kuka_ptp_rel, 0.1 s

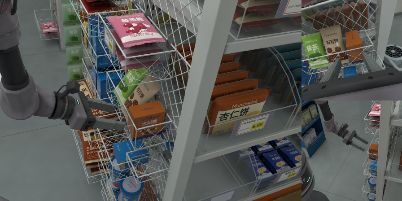R joints -67 56 115 90 -69 10, 409 364 416, 88 1 -47, 1 -100 -1, 64. Torso joints 36. Camera 195 -255 1045, 35 68 -65, 92 -39 9

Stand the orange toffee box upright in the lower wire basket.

PTP_REL {A1 -0.09, A2 -0.88, A3 1.23, A4 0.37, A5 -2.09, A6 1.17}
